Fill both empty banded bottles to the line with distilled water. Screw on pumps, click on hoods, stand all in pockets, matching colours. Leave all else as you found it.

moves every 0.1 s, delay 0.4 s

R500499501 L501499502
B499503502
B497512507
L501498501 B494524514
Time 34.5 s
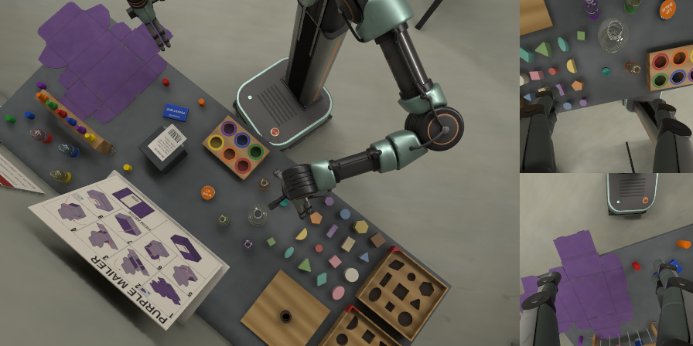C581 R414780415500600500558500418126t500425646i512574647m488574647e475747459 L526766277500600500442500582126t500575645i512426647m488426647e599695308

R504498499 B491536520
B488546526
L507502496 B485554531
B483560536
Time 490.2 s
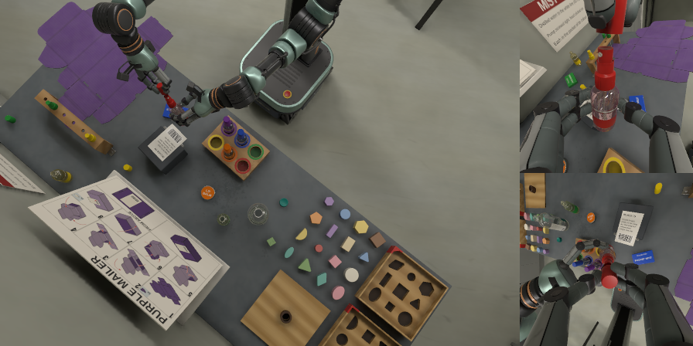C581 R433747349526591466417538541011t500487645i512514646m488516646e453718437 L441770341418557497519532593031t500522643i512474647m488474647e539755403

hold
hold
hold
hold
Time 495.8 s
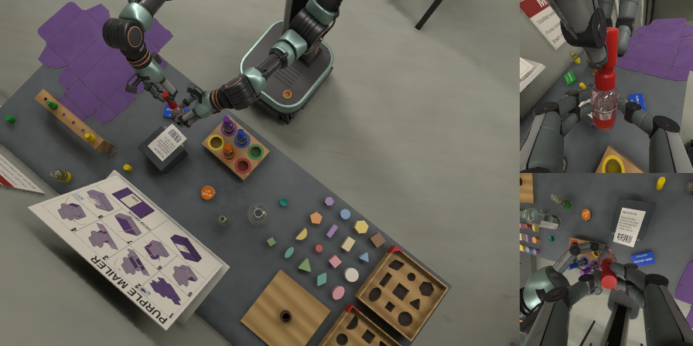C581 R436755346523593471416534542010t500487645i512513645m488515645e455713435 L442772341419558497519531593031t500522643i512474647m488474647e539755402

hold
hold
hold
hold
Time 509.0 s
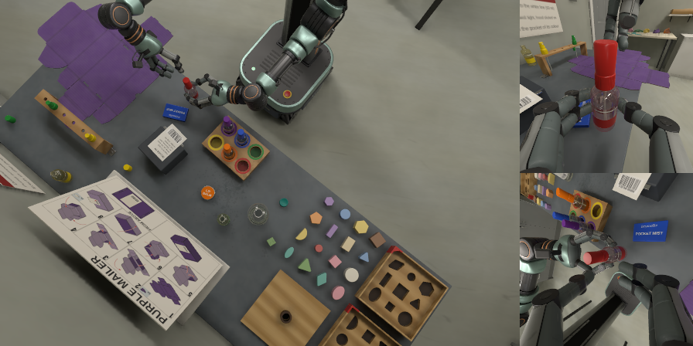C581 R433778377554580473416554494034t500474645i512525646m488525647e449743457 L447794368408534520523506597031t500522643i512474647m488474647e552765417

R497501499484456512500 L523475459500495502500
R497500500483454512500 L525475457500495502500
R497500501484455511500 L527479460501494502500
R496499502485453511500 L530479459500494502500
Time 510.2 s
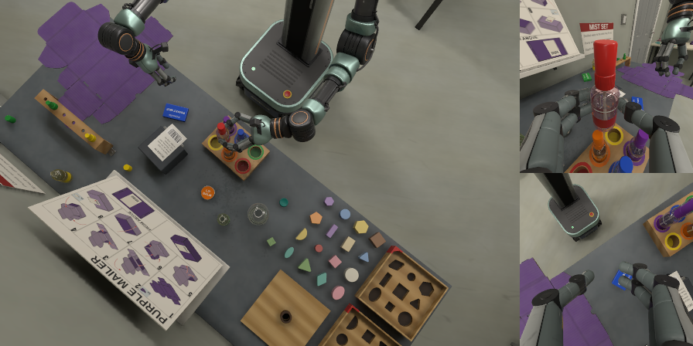C581 R427780376532595505541491409034t500474645i512525646m488525647e449726444 L479768321405530497498506600031t500522643i512474647m488474647e576758391

R491499496491451507500 L503548495502493499500
R491500496492452507500 L500544500501494498500
R492500495493454506500 L499534503501496498500
R493499496494459505500 L500519503
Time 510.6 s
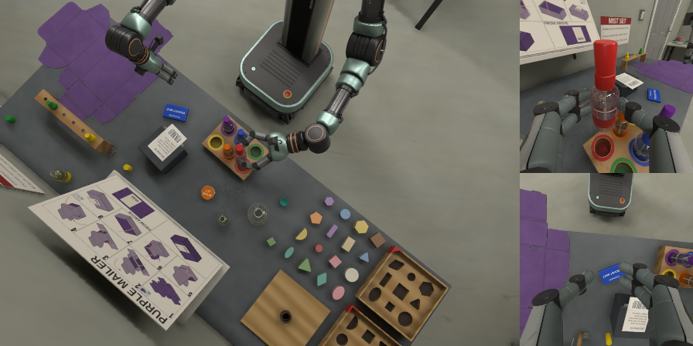C581 R424780374515599507593488464034t500474645i512525646m488525647e452725441 L490783308406530485486504599031t500522643i512474647m488474647e581756388

R495499497495468505500 L500509502500499499500
R496499499497479503500
R498499500499490502500
hold
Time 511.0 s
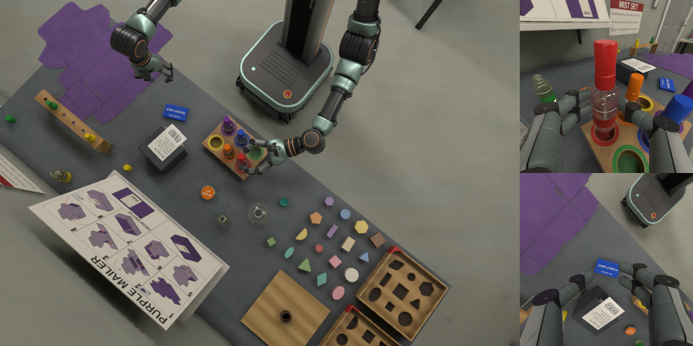C581 R420780371503600503596496528034t500474645i512525646m488525647e454727441 L490798308407532480480503598031t500522643i512474647m488474647e577757390

hold
hold
hold
L500498502
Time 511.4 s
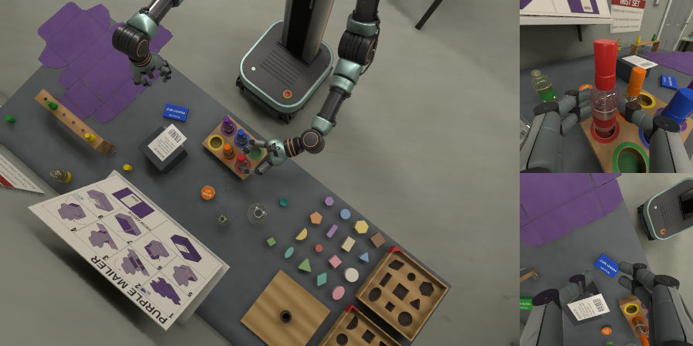C581 R419780370499600501589500546034t500474645i512525646m488525647e455728441 L490799308408532480479503598031t500522643i512474647m488474647e577757390

hold
hold
hold
hold
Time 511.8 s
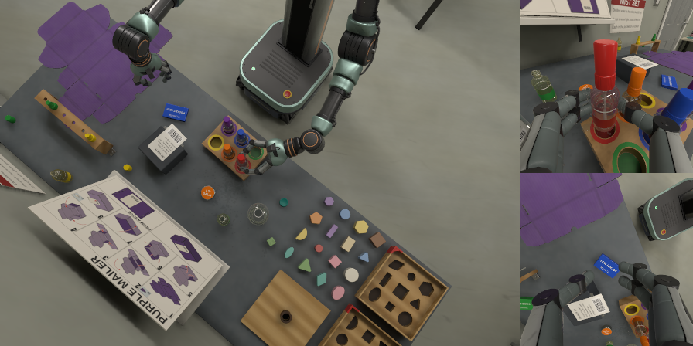C581 R419780370499600501589500546034t500474645i512525646m488525647e455728441 L490798308408532480480503598031t500522643i512474647m488474647e577757390

R500499503 L500497502
R500499504
hold
hold
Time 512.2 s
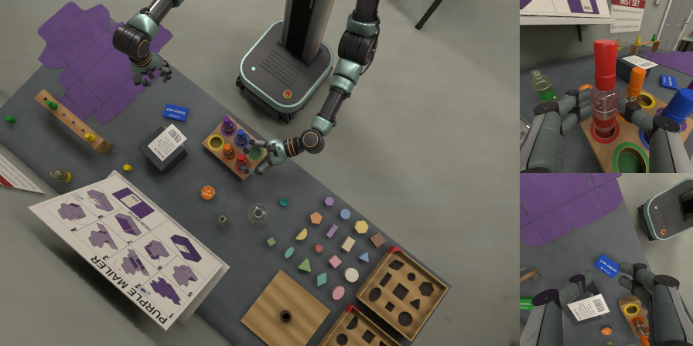C581 R419780370499600501589500546034t500474645i512525646m488525647e455728441 L490798308408532480480503598031t500522643i512474647m488474647e577757390

hold
hold
hold
hold
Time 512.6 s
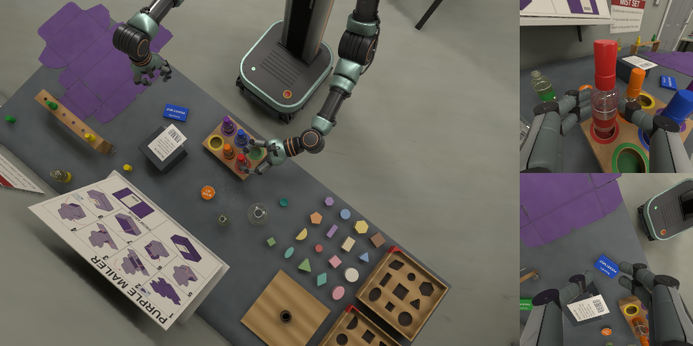C581 R419780371499600501589500546034t500474645i512525646m488525647e455728442 L490798308408532480480503598031t500522643i512474647m488474647e577758390

hold
hold
hold
hold
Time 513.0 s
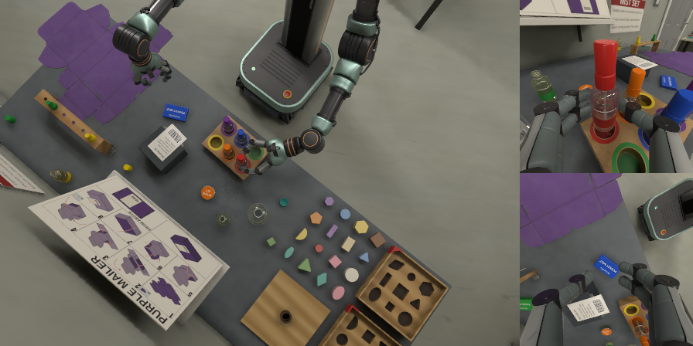C581 R419780371499600501589500546034t500474645i512525646m488525647e455728442 L490798308408532480480503598031t500522643i512474647m488474647e577757390

hold
hold
hold
hold
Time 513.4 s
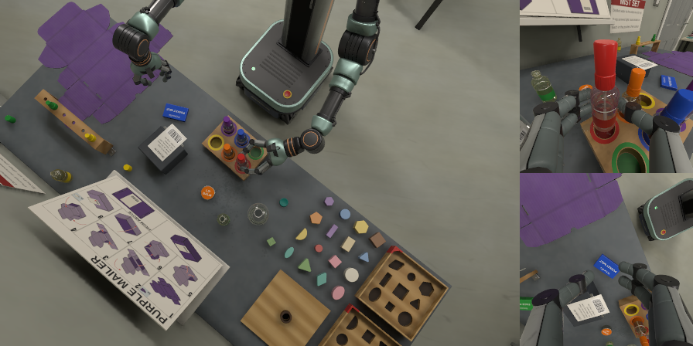C581 R419780371499600501589500546034t500474645i512525646m488525647e455728442 L490798308408532480480503598031t500522643i512474647m488474647e577757390

hold
L499500502
L499503502
L499504502
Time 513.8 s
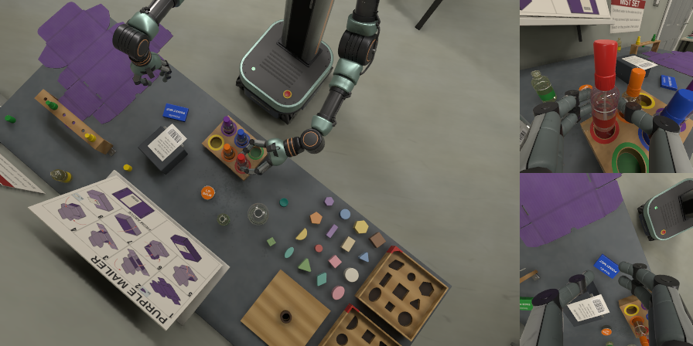C581 R419780371499600501589500546034t500474645i512525646m488525647e455728442 L490798308408532480480503598031t500522643i512474647m488474647e577757390

L500504502
L500504502
L500504502
L500504501
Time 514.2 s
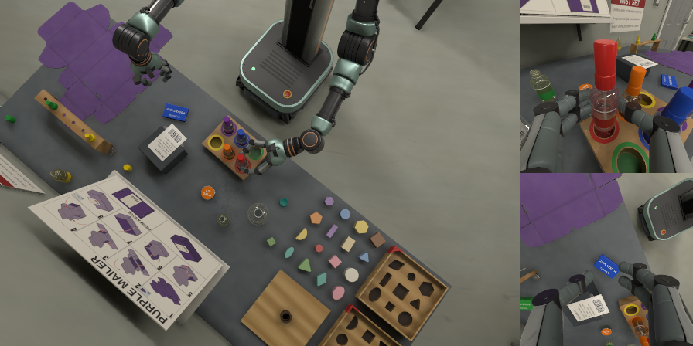C581 R419780371499600501589500546034t500474645i512525646m488525647e455728442 L490800308408532480479503598031t500522643i512474647m488474647e576757390

L500505502
L500505502
L500505502
L500504501
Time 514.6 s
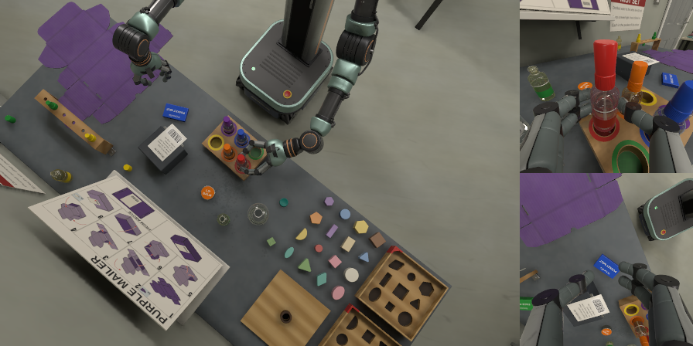C581 R419780371499600501589500546034t500474645i512525646m488525647e455728442 L490802308408532480480503598031t500522643i512474647m488474647e575757389

L500504501
L500504501
L500504502
L500504502
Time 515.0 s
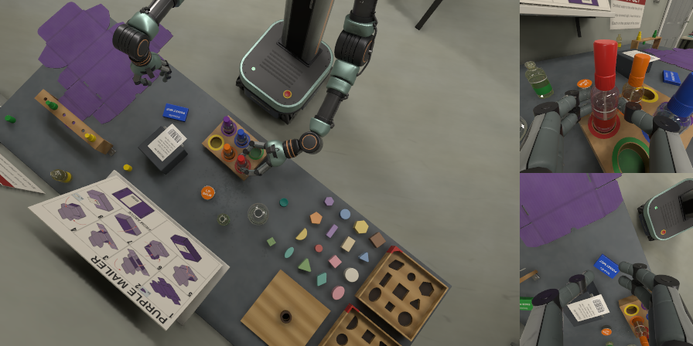C581 R419780371499600501589500546034t500474645i512525646m488525647e455728442 L490805308408532480480503598031t500522643i512474647m488474647e574757389

L500504502
L500504502
L500504501
L500504501
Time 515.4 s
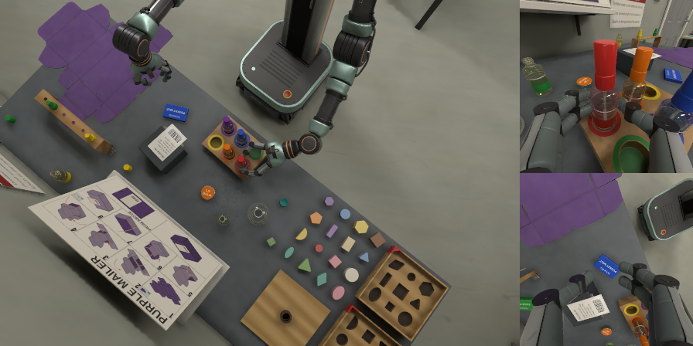C581 R419780371499600501589500546034t500474645i512525646m488525647e455728442 L490807308408532480480503598031t500522643i512474647m488474647e573756388

L500504502
L501504502
L500498502
hold
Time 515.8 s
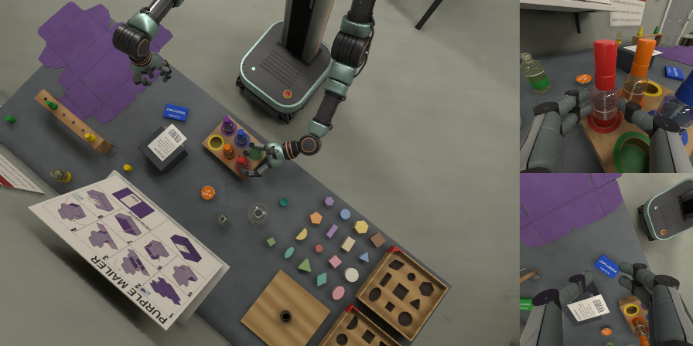C581 R419780371499600501589500546034t500474645i512525646m488525647e455728442 L490809308408532480480503598031t500522643i512474647m488474647e571755387

hold
hold
hold
hold
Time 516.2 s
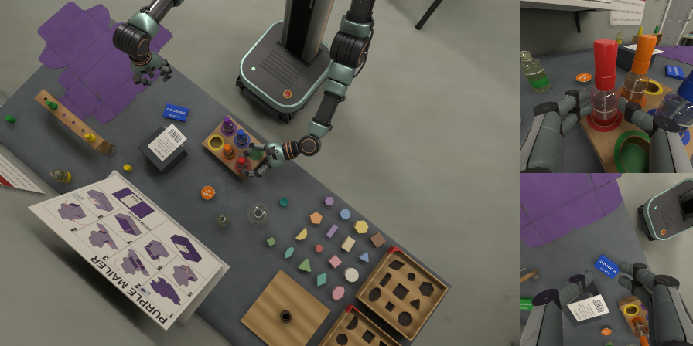C581 R419780371499600501589500546034t500474645i512525646m488525647e455728442 L490810308408532480480503598031t500522643i512474647m488474647e570755387

hold
hold
hold
hold
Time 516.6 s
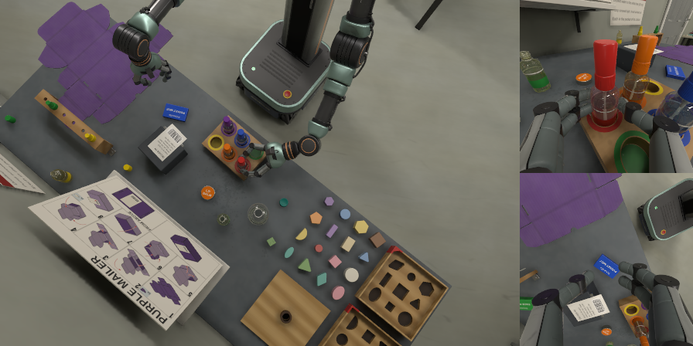C581 R419780371499600501589500546034t500474645i512525646m488525647e455728442 L490810308408532480480503598031t500522643i512474647m488474647e570755387

hold
hold
hold
hold
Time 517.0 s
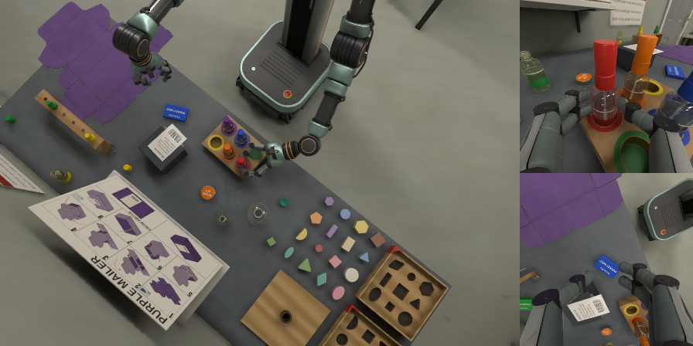C581 R419780371499600501589500546034t500474645i512525646m488525647e455728442 L490810308408532480480503598031t500522643i512474647m488474647e570755387

Lt500473488i500525491m500525491
Lt500483494i500517495m500516495
Lt500500501i500503498m500503498
Lt500509502i500496500m500495500
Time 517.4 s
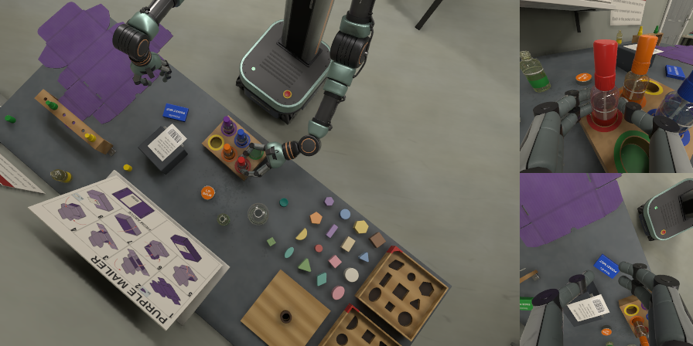C581 R419780371499600501589500546034t500474645i512525646m488525647e455728442 L490810308408532480480503598031t500522643i512474647m488474647e570755387

Lt500510501i500495500m500494500
Lt500509500i500495500
Lt500504500i500498500m500498500
hold
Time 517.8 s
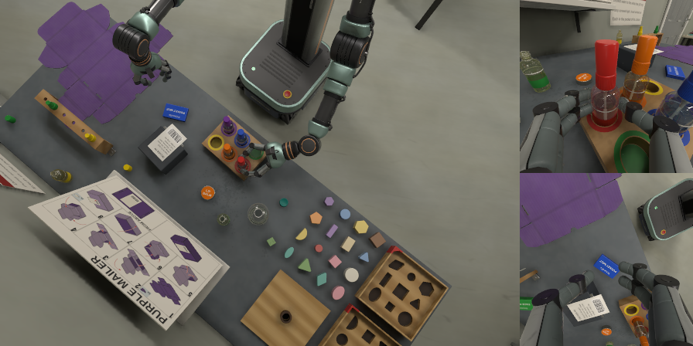C581 R419780371499600501589500546034t500474645i512525646m488525647e455728442 L490810308408532480480503598036t500526645i512473646m488473646e570755387

Lt500499500
hold
L501498502
hold
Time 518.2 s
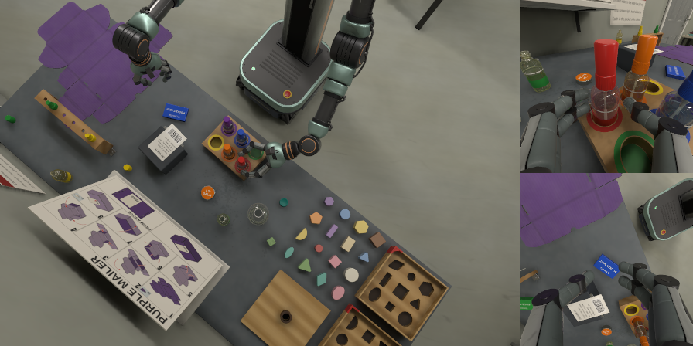C581 R419780371499600501589500546034t500474645i512525646m488525647e455728442 L490810308408532480480503598048t500533645i512469647m488469646e570755387

L502497502
L505493502
L510487503
L516478504500500501500
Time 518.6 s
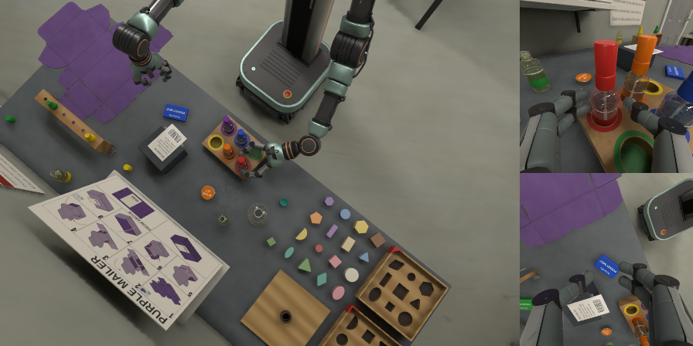C581 R419780371499600501589500546034t500474645i512525646m488525647e455728442 L490810308408532480480503598047t500533645i512469647m488469646e571755387

L523472504500498500500t500503500i500496500m500496500
L529474502502493497500
L531479499503488495500t500503500
L528485495503484494500
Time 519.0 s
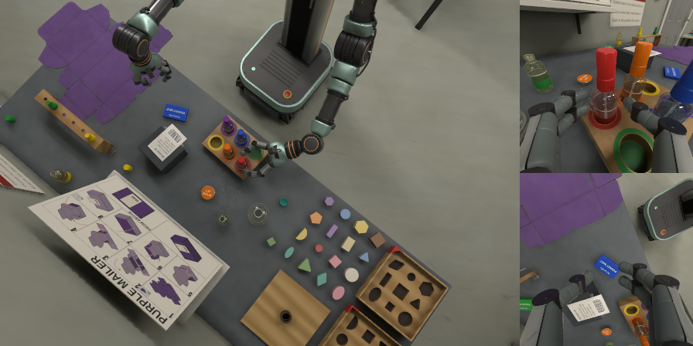C581 R418780371500600501589500546034t500474645i512525646m488525647e455728442 L494805309408532480479503598047t500533645i512469647m488469646e577757390

L524490492502481495500
L523492491502479496500
L524493491501479497500
L525492492500479498500
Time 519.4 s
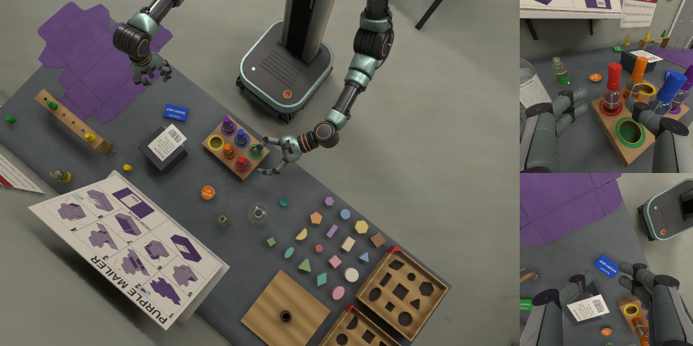C581 R419780371499600501589500546034t500474645i512525646m488525647e455728441 L506797308414539468465501594053t500536645i512465646m488465646e593759396

L526492493500480499500
L526492493500480499500
L525492493500481499500
L526492493499480500500
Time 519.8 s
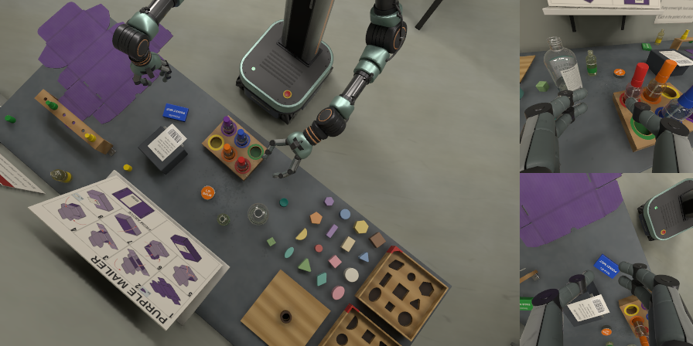C581 R419780371500600501589500546034t500474645i512525646m488525647e455728441 L516795303429544445440502580054t500536645i512465646m488465646e601759402

L527492492499479500500
L528492493499478500500
L528491493498478500500
L529492494497478500500
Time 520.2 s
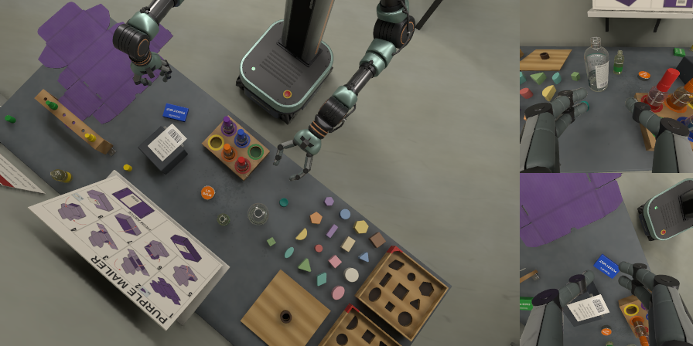C581 R419780371499600501589500546034t500474645i512525646m488525647e455728441 L526792300444544430423503564054t500536645i512465646m488465646e605759404

L529492495496478500500
L529491495496478501500
L528490496496478501500
L528490496495478501500
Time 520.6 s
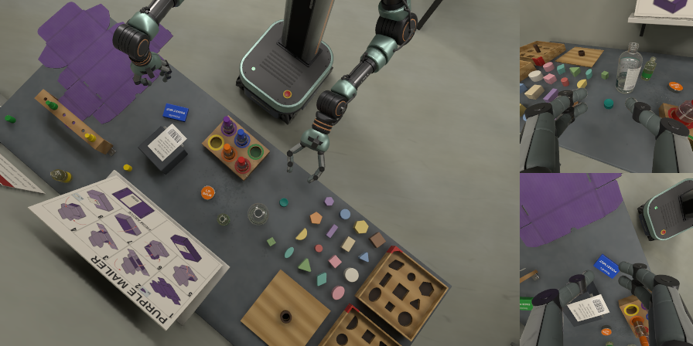C581 R419780371499600501589500546034t500474645i512525646m488525647e455728441 L539789296470542415406504535054t500536645i512465646m488465646e607759408

L529491497495478501500
L529492498495478501500
L529492498495479501500
L526493499495481501500
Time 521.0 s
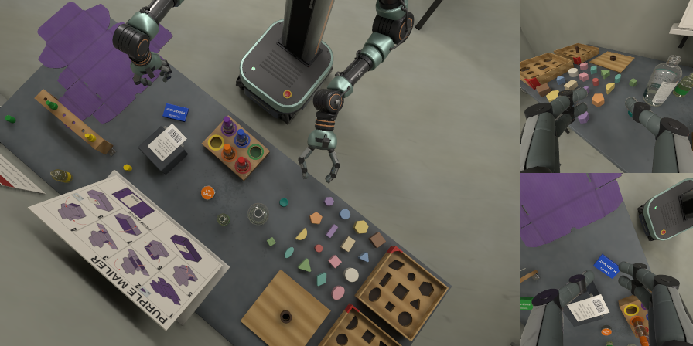C581 R419780371499600501589500546034t500474645i512525646m488525647e455728441 L552786294497537407400504504054t500536645i512465646m488465646e604761409

L523493500495483501500
L516494502496487500500
L509495502498492500500
L504497502499496500500
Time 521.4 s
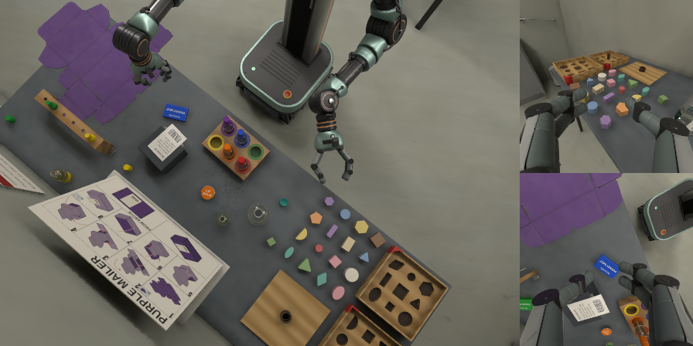C581 R419780371499600501589500546034t500474645i512525646m488525647e455728441 L564783292524531408403501475054t500536645i512465646m488465646e600763409

hold
hold
L500498501
hold
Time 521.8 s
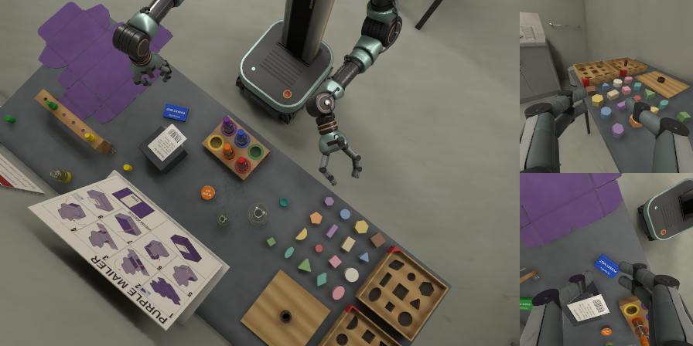C581 R419780371499600501589500546034t500474645i512525646m488525647e455728441 L569781293536528411407500463054t500536645i512465646m488465646e597763408

hold
B503497500
B508492500
B515484500
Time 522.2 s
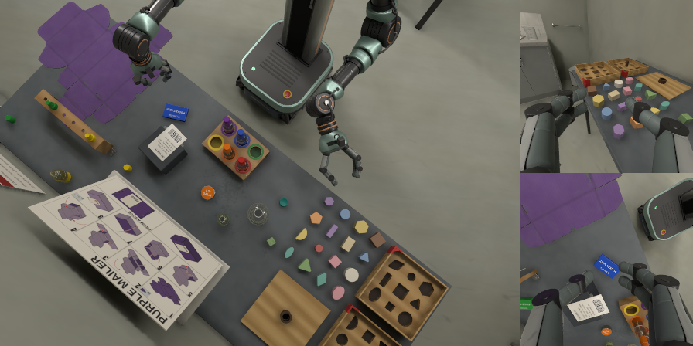C581 R419780371499600501589500546034t500474645i512525646m488525647e455728441 L569781293536528411407500463054t500536645i512465646m488465646e597763408

B522476501
B528469501
B534463501
B539457500
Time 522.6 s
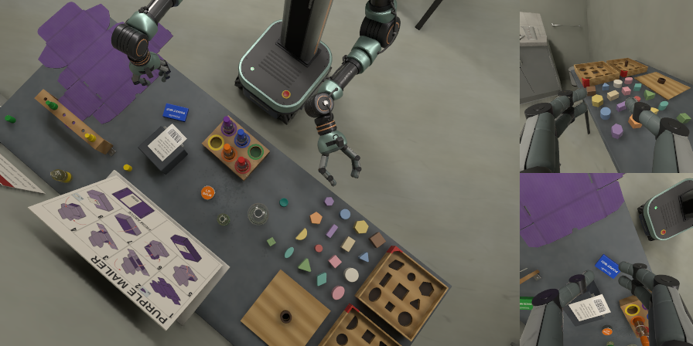C581 R416780370499600501589501546034t500474645i512525646m488525647e451728441 L566781292536528411407500463054t500536645i512465646m488465646e593763408

B543453501
B545451501
B549448501
B550446501
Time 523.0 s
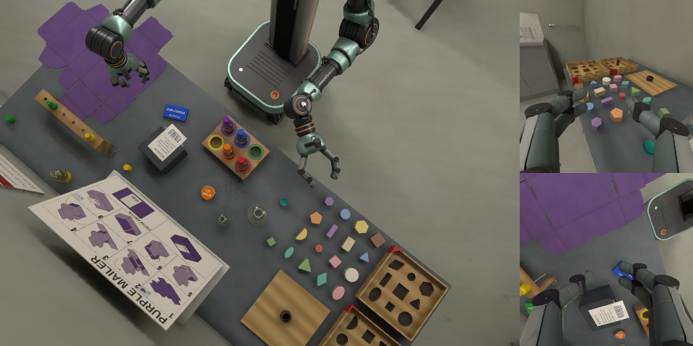C581 R395780369499600501589500546034t500474645i512525646m488525647e431728439 L546781291536528411407500463054t500536645i512465646m488465646e573763406

B549447501
B548448501
B547449501
B544452501
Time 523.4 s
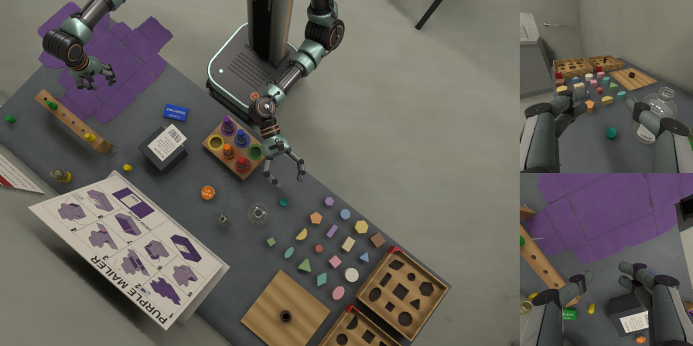C581 R367780366499600501589500546034t500474645i512525646m488525647e403728437 L518781288536528411407500462054t500536645i512465646m488465646e545763404

B540456501
B535463501
B530468501
B523475501
